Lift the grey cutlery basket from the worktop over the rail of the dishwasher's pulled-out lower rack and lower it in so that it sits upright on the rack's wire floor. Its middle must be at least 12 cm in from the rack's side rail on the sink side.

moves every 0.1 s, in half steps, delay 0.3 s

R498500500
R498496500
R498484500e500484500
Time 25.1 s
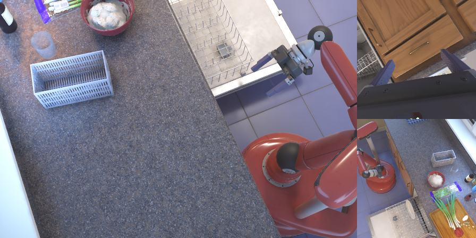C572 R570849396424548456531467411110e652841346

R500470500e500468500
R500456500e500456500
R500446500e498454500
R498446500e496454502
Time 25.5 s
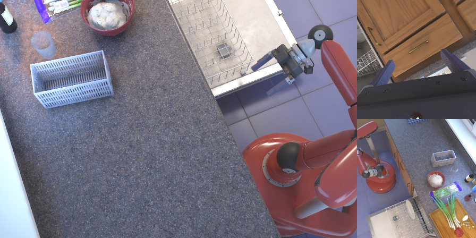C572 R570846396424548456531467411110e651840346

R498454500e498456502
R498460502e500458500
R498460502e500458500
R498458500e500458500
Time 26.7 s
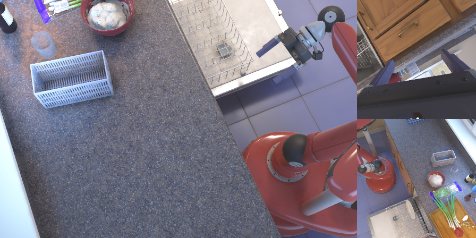C572 R570821396424548456531467411110e651813346

hold
R485492492508496499460
R469486478518492498460
R445478461530488496460
R427470449538482497460
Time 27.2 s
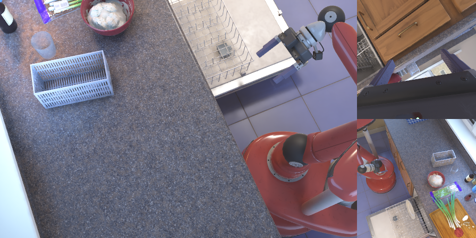C572 R570821396424548456531467411110e652813346

R414464440546478496460
R409462437550478496465
R407460433552478497500
R407458435552476497500
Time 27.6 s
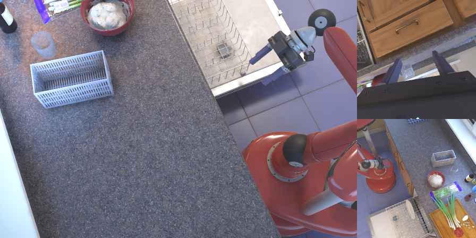C572 R560816388429558460539484409066e649811345

R405458438552476497500
R403458438552476497500
R404458440552474497500
R404456444556472499500
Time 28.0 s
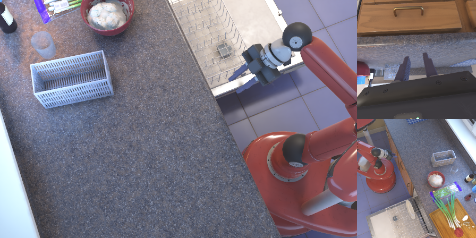C572 R541808375437572473553515417031e640808346

R403458452559468501500
R404458458559464503500
R407460468559462503500
R414464477559460505500
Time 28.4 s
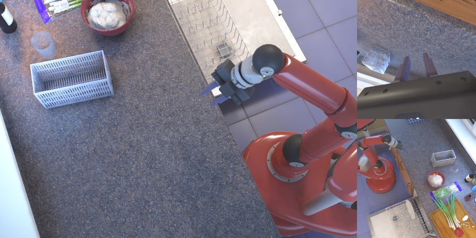C572 R521799362442581492568543440031e622804348

R422468486557458505500
R427470493555456505500
R432472503553454507500
R439476510553452507500
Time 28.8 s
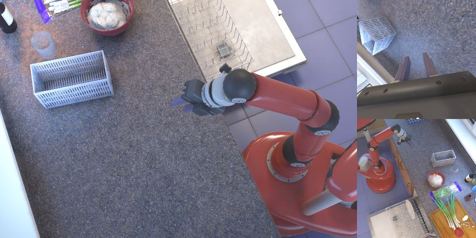C572 R501791354440579511578561483031e601803350

R448480519551450508500
R450484522547448508500
R456488532545446508500
R462490537545444506500
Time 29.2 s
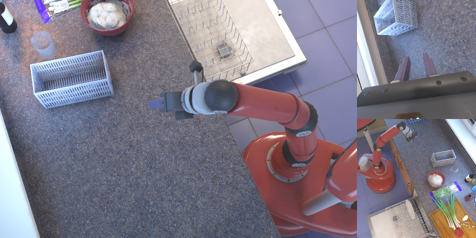C572 R487786354432571519572560533031e588806350

R469492542545444506500
R474498548543442507500
R479502555541440507500
R484504561539440505500
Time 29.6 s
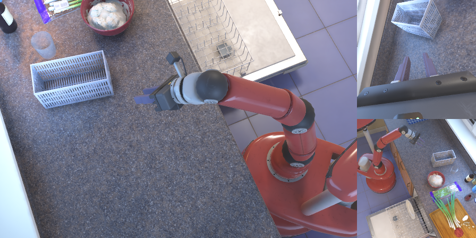C572 R477784360422561513548545575031e587806353

R488506560537444503500
R493508557533448504500
R498506545525460503500
R500502530516474502500
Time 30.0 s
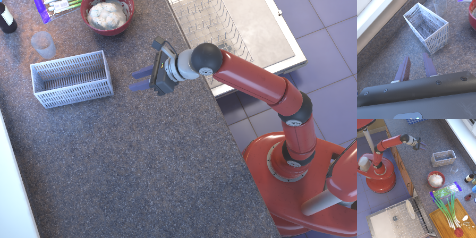C572 R471784370418557496509520598031e585807359

R502500512508488501500
R503500506504496499500
hold
R502500500500500500500
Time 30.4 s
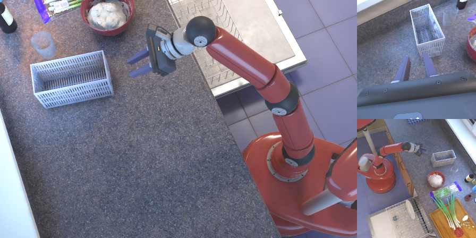C572 R470786380420557483480501598031e578810368

R502498500
R500498500
R486502498499500504500
R469508494499500506500
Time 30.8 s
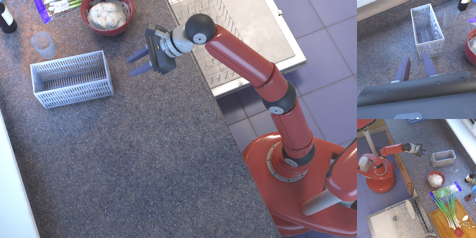C572 R470786380420558482478500598031e577811369

R452512490497500508500
R440516488497502510500
R436518488498502512500
R438516486498502512500
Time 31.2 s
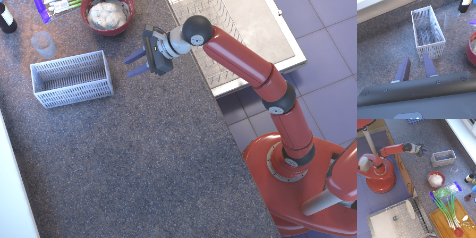C572 R467787380419556482478500598031e576811369

R444520489497500508500
R448522490499500506500
R457524491
R463524493
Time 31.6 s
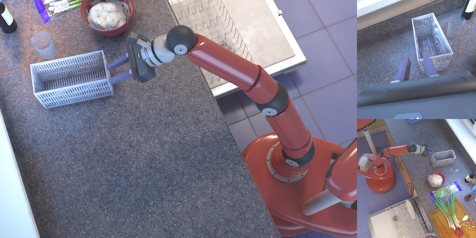C572 R453790377415549482479500598031e571813369

R469522494
R475518497
R488510498
hold
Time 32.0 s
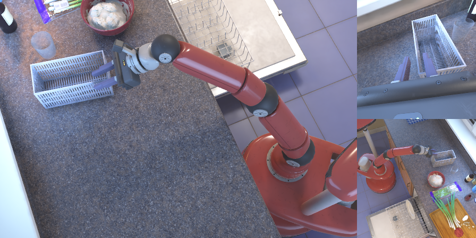C572 R443796374414547481479500598031e564817369

hold
hold
hold
hold
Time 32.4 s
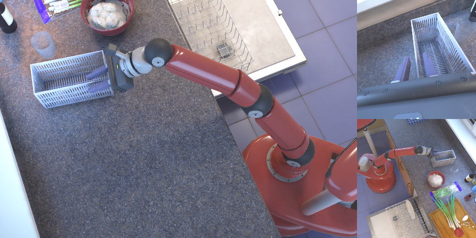C572 R439799374414547482479500598031e562818369

hold
R504498501
hold
hold
R504498501
hold
R504498501500500502469
R502498502
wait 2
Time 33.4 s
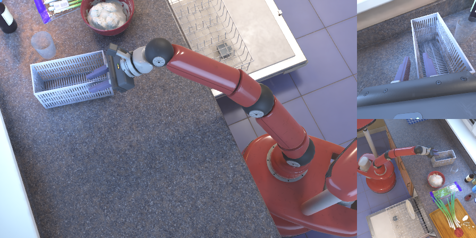C572 R440799374413547482479500598031e562818369

hold
hold
R508490503
R519474506
R542460511
